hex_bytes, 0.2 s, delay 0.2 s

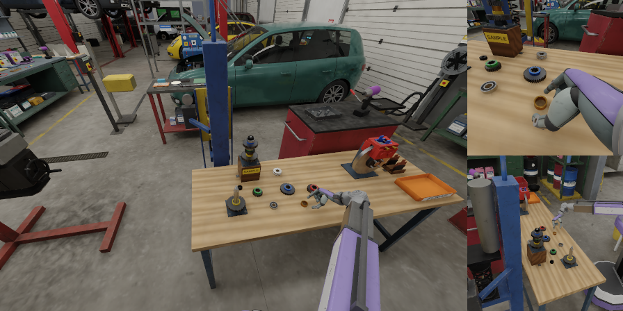R 426 799 583, -58 82 -4, -5 1 100, 29, tips 15 15 122, 15 80 123, 6 37 87, -9 31 78, -18 32 70. Camera 861, 0 63 78, 100 0 0

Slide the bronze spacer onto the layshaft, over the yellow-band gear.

7C38928D8800800800AFF800800800800800800800800800800800800800800800
